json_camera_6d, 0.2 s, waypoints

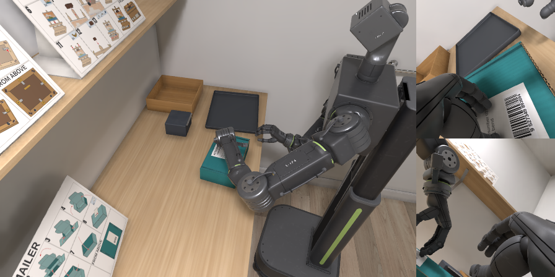R 228 -8 1223, -87 13 47, -40 -74 -53, 19, tips 13 23 105, 18 55 105, 3 55 105, -11 55 102, -23 57 92. L 79 55 1220, -1 72 69, -3 69 -72, 35, tips 9 -16 104, 18 -62 105, 3 -65 106, -11 -64 102, -23 -65 92. Base. Camera 1763, 1 -73 -69
{"right": {"position": [0.228, -0.008, 1.223], "rotation": [-0.277, 0.656, -0.702, -0.402, -0.743, -0.535], "gripper": 0.019, "thumb": [0.013, 0.023, 0.105], "index": [0.018, 0.055, 0.105], "middle": [0.003, 0.055, 0.105], "ring": [-0.011, 0.055, 0.102], "little": [-0.023, 0.057, 0.092]}, "left": {"position": [0.079, 0.055, 1.220], "rotation": [0.999, 0.031, -0.012, -0.030, 0.692, -0.722], "gripper": 0.035, "thumb": [0.009, -0.016, 0.104], "index": [0.018, -0.062, 0.105], "middle": [0.003, -0.065, 0.106], "ring": [-0.011, -0.064, 0.102], "little": [-0.023, -0.065, 0.092]}, "base": [0.000, 0.000, 0.000]}

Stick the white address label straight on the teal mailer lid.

{"right": {"position": [0.245, -0.063, 1.256], "rotation": [-0.284, 0.655, -0.701, -0.396, -0.745, -0.536], "gripper": 0.020, "thumb": [0.013, 0.023, 0.105], "index": [0.018, 0.055, 0.106], "middle": [0.003, 0.055, 0.105], "ring": [-0.011, 0.055, 0.102], "little": [-0.023, 0.057, 0.092]}, "left": {"position": [0.109, 0.068, 1.216], "rotation": [1.000, 0.023, -0.021, -0.031, 0.687, -0.726], "gripper": 0.038, "thumb": [0.014, -0.014, 0.105], "index": [0.017, -0.063, 0.105], "middle": [0.003, -0.066, 0.106], "ring": [-0.011, -0.064, 0.102], "little": [-0.023, -0.065, 0.092]}, "base": [0.000, 0.000, 0.000]}
